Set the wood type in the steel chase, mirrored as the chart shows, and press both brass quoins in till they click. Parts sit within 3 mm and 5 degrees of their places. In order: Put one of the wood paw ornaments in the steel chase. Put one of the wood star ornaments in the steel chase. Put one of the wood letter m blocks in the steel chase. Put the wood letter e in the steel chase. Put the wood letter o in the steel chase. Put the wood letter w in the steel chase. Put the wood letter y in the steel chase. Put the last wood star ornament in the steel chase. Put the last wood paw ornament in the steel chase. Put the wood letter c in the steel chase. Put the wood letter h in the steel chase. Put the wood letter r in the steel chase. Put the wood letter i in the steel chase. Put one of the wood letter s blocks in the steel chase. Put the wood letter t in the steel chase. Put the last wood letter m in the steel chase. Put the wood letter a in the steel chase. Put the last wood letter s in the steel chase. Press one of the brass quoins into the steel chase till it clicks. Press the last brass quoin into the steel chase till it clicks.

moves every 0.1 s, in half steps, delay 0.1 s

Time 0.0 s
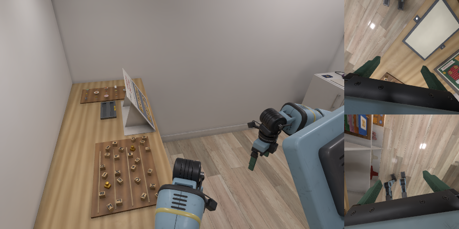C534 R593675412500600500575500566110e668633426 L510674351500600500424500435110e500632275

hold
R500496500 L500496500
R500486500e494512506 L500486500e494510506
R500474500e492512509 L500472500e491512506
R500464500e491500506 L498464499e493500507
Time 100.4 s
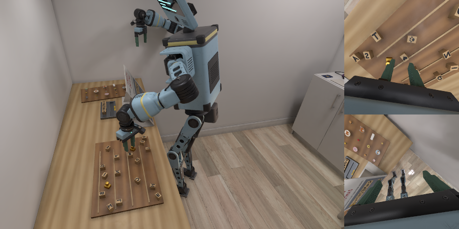C534 R443631681500600500540500592110e506605716 L449703460500600500441500419036e513609452

L539516452500490500500
L520512476
hold
hold
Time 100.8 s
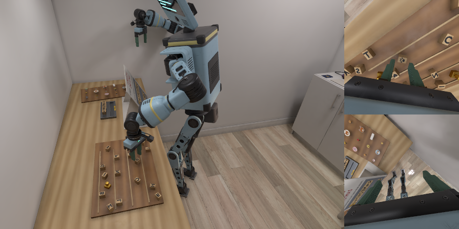C534 R443631681500600500540500592110e506605716 L456706451500600500446500416036e521608453

hold
hold
L501510498500498500500
L502522496
L501526498
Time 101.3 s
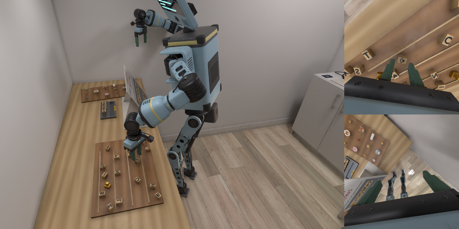C534 R443631681500600500540500592110e506605716 L456707450501600500447500415036e520609453

L500524500
L500516500
L500508500
hold
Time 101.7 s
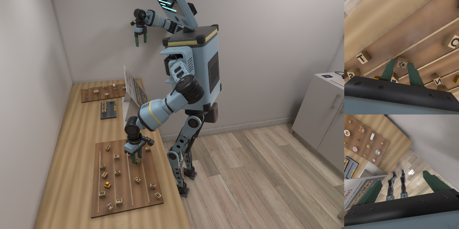C534 R443631681500600500540500592110e506605716 L456712450501600500447500415036e518610453

hold
L500500500500500500482
hold
hold
hold
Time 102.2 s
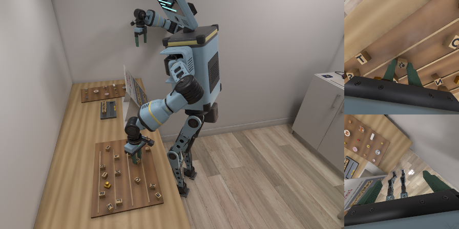C534 R443631681500600500540500592110e506605716 L456712450500600500447500415024e518610453

hold
hold
L500482500
L497464501e518490504
L495450506500506500500e520486505
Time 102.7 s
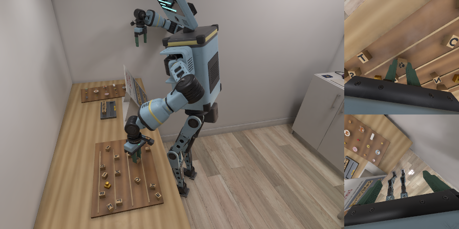C534 R443631681500600500540500592110e506605716 L456708450500600500447500415024e520609453

L488448516500518500500e509484504
L469464536500542500500e485490499
L450484558501566498500e457500493
L438496572501582498500e436508489
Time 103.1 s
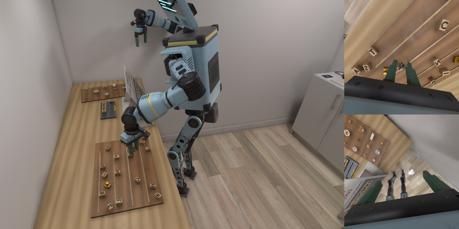C534 R443631681500600500540500592110e506605716 L451700456500600500429500430024e520606454

L433500579500590500500e427512489
L432502581500592500500e421514493
L432502581500592500500e416516499
L434502581500590500500e413518505
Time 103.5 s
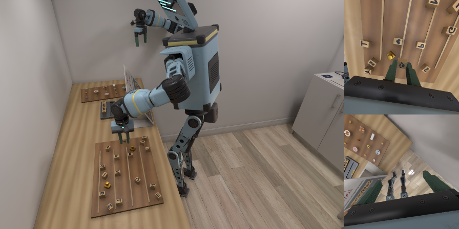C534 R443631681500600500540500592110e506605716 L435700476501600499400501500024e500610452

L431500582502592501500e411522510
L432500581503592499500e411522515
L432500581500592500500e407522522
L434500581500592500500e412520526
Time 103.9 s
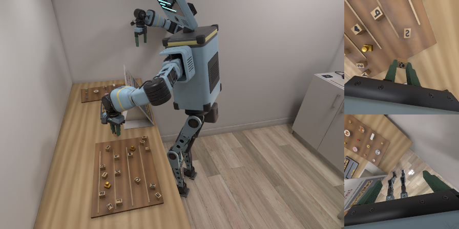C534 R443631681500600500540500592110e506605716 L422700492501600500419501558024e485613454

L434500581502592501500
L442502588500592500500
L449500591500590500500
L455502594500592500500
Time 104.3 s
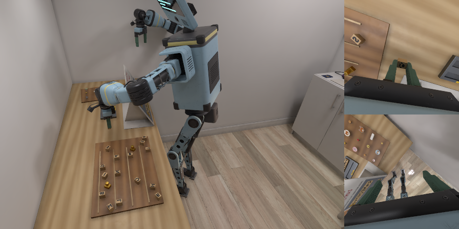C534 R443631681500600500540500592110e506605716 L407700514500600500485500599024e461619463

L458502595502592501500e425516555
L460500596500592500500
L457498597500592500500
L460506596501592498500
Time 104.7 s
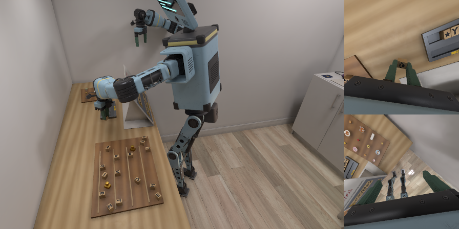C534 R443631681500600500540500592110e506605716 L398700535500600499553500585024e444623477

L460510596503592499500
L462516588502584501500e446512576
L467520577501574503500
L477518553502552501500
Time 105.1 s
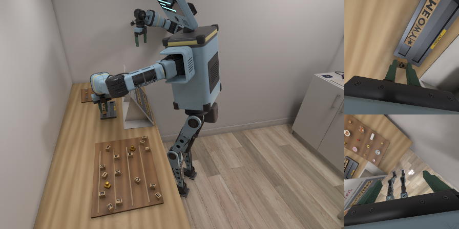C534 R443631681500600500540500592110e506605716 L390703555500600500593500536024e432626493

L489518528500528500500
L496518509
L500518500500502500500
L500512500
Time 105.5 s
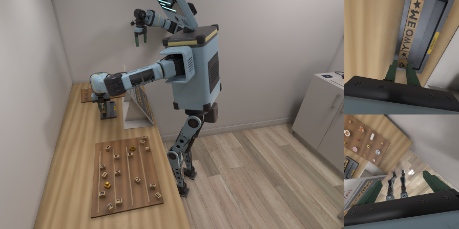C534 R443631681500600500540500592110e506605716 L389707559500600500597500523024e430628497

hold
hold
L501500498
hold
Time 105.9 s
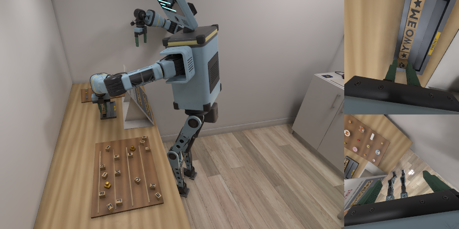C534 R443631681500600500540500592110e506605716 L389708559500600500597500523024e430629497

hold
L501504503500502500500
L500508504
L499514502
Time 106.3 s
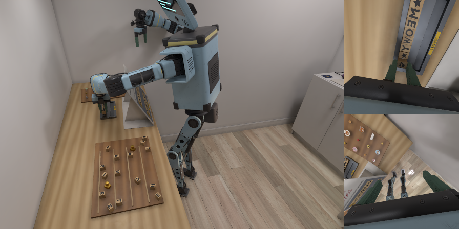C534 R443631681500600500540500592110e506605716 L389709559500600500597500523024e430629498

L500518500
L500516500
L499512502
L498506504
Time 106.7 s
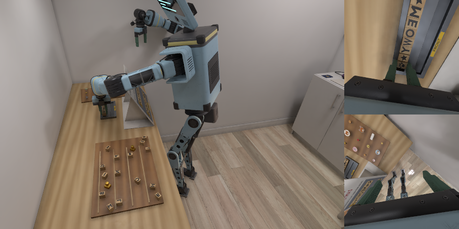C534 R443631681500600500540500592110e506605716 L389712559500600500597500523024e430630499

L500502504
L500502504
hold
hold
L500502500500500500512
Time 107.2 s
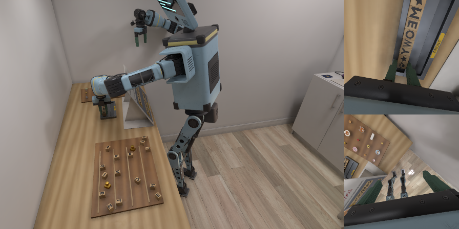C534 R443631681500600500540500592110e506605716 L389712560500600500597500523024e430631499

hold
hold
hold
L500490500
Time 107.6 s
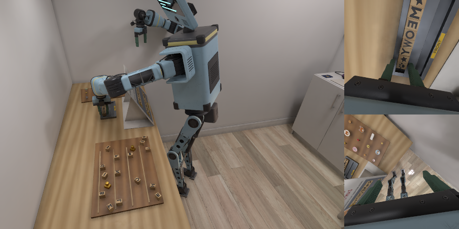C534 R443631681500600500540500592110e506605716 L389713560500600500597500523036e430631499

L500476500
L502460496
L506452487500502500500
L516456463500508500500
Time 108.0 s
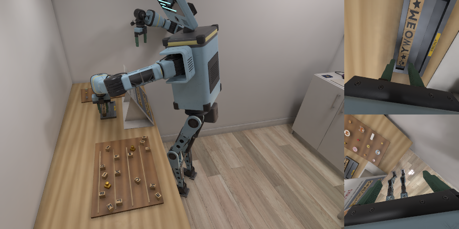C534 R443631681500600500540500592110e506605716 L389708559500600500597500523036e430629498

L530476428500514500500
L539490401500518500500
L546496387501520498500
L550498382501520498500
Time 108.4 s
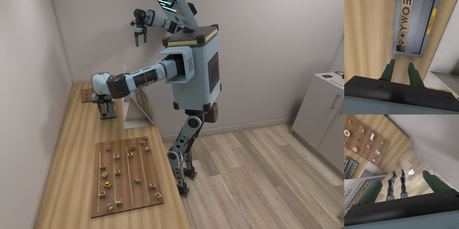C534 R443631681500600500540500592110e506605716 L396701542500600500599500511036e442624479

L551500380498522499500
L553500381498522499500
L552500383501520498500
L555500382501522498500
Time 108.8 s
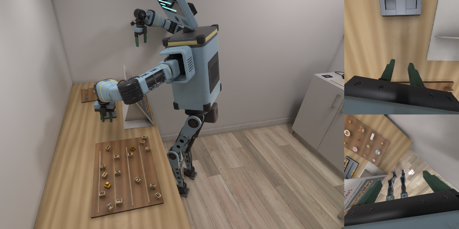C534 R443631681500600500540500592110e506605716 L407701515500600500600500495036e462619463

L560498385498522499500e599478452
L563498388498522499500
L565500389501522498500
L566500387501522498500
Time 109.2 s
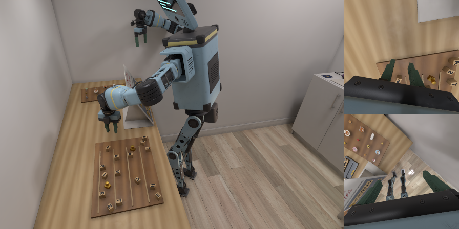C534 R443631681500600500540500592110e506605716 L418701493500600500598500480036e479615455

L564500386500522500500e594478485
L563500388498522499500e584484492
L563498388498522499500e577484497
L565498389500522500500e570484503
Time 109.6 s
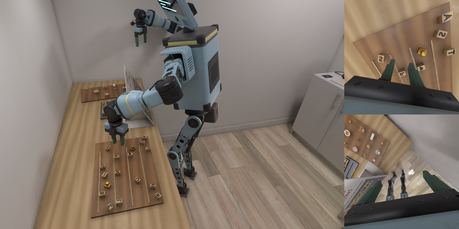C534 R443631681500600500540500592110e506605716 L432701468500600500593500464036e500610452

L566500387500522500500e563490504
L563502388500522500500e551496505
L563504388501522498500e542502505
L563510393499520497500e530512503
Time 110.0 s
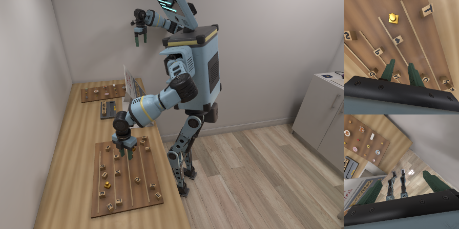C534 R443631681500600500540500592110e506605716 L448701439500600500585500447036e516608453

L557516401498520499500e521518502
L544520423500516500500
L526516455500508500500
L512510479498504499500
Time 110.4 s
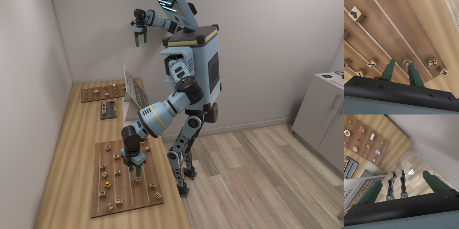C534 R443631681500600500540500592110e506605716 L458704421500600501578500437036e519611453

hold
hold
L500500500
hold
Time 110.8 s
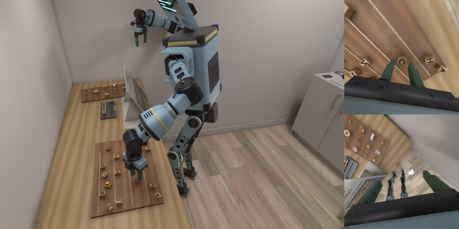C534 R443631681500600500540500592110e506605716 L460706419501600500577499436036e518612453

L499506497
L500516496
L499524497
L498528499
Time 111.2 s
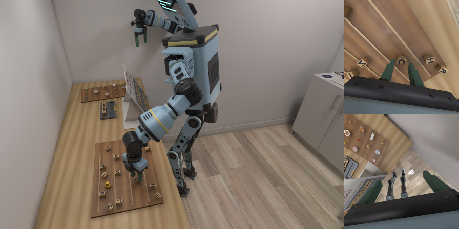C534 R443631681500600500540500592110e506605716 L460709418501600500577499436036e517614452

L500522500
L502512501
L500504500
hold
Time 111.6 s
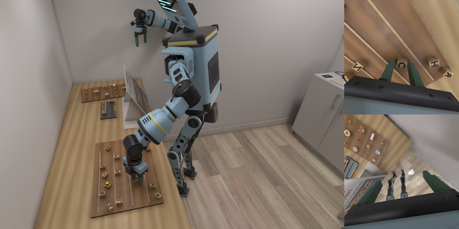C534 R443631681500600500540500592110e506605716 L460712418501600500577499436036e516615452

hold
L500500500500500500482
hold
hold
hold
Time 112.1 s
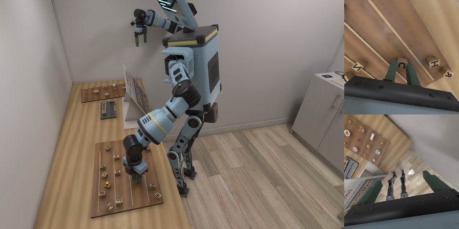C534 R443631681500600500540500592110e506605716 L460712418501600500577499436024e516615452

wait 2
L500482500
L499462502
L496450509500498500500e518480504
L488446521500496500500
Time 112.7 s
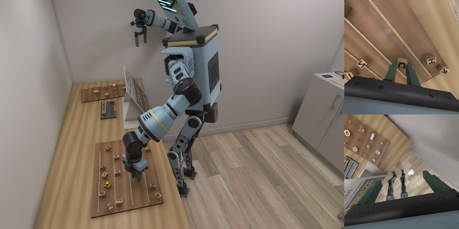C534 R443631681500600500540500592110e506605716 L460705419501600500577499436024e518612453

L472462549500492500500
L454484576500488500500
L442496596500486500500e477490498
L438500605502484501500e469498496
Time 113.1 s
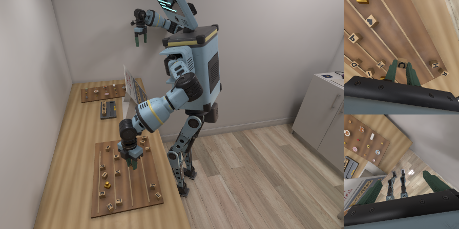C534 R443631681500600500540500592110e506605716 L453700431501600499581499442024e518607453

L439502608502482501500e458498495
L439502608500482500500e450502494
L438502610500482500500e443508495
L439500608502482501500e436514498
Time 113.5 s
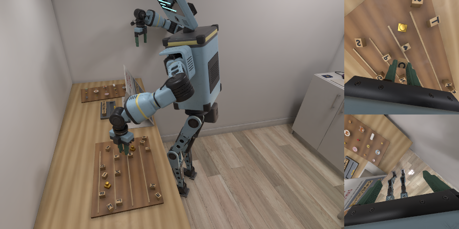C534 R443631681500600500540500592110e506605716 L439700455501600499588499453024e509607452

L439502608502484501500e430518502
L439500608500484500500e421522506
L439500608500482500500
L439502608501482503500
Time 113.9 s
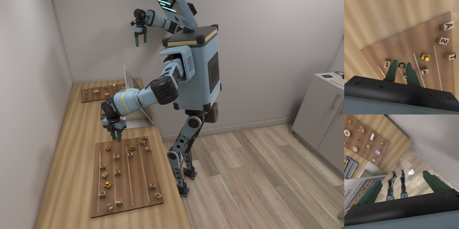C534 R443631681500600500540500592110e506605716 L426700480501600500594499465024e493611452

L436500609501482503500
L439502608500482500500
L442502610500484500500
L448500613500484500500
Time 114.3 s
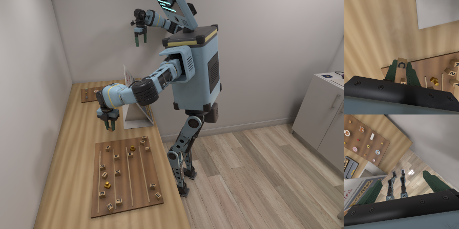C534 R443631681500600500540500592110e506605716 L412700504501600500598499478024e472616458

L458500615500482500500
L467500619502482501500e414516563
L470502621501484503500e418512569
L470500621501484503500e424518574
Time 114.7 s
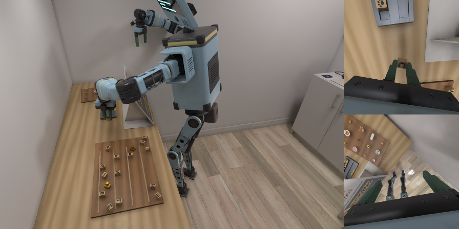C534 R443631681500600500540500592110e506605716 L403700530500600500600500491024e452622470

L473502620500482500500e426522584
L470500621500482500500
L470500621500484500500
L470500621502484501500
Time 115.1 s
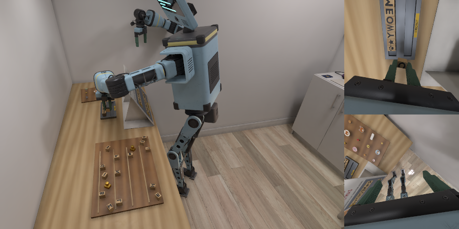C534 R443631681500600500540500592110e506605716 L397700561501600500600499506024e432627494

L472504622502484501500
L475508621499484502500
L488516612499484502500
L501522598501486503500
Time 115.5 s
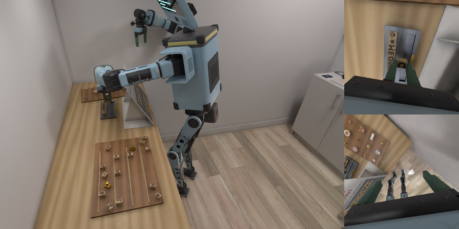C534 R443631681500600500540500592110e506605716 L392701584501600499599499517024e425630512

L506520565502490501500
L506516534e497504534
L501518512
L501520503
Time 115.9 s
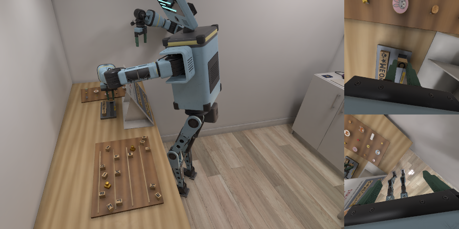C534 R443631681500600500540500592110e506605716 L393706597500600500597500523024e423633527

L501514498500500500500
L500502500
hold
L500500500
